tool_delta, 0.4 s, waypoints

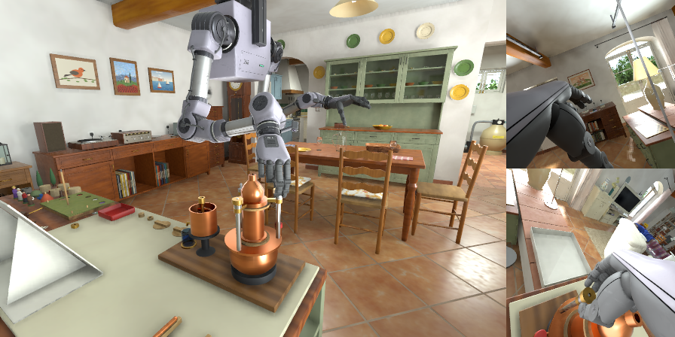R 62 204 587, 0 100 0, 13 0 -99, 27, tips 15 26 124, 22 68 125, 5 68 125, -11 40 61, -27 37 54. L 458 41 1125, 42 71 -57, -71 65 28, 96, tips 15 12 123, 26 -105 124, 5 -106 125, -16 -106 122, -40 -102 103. Base. Camera 467, 0 25 97, 100 1 0

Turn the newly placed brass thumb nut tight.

R500500499499500387502t500499501i500500500m500502500r500500504l500500504 L500500500500500500500 B500500500
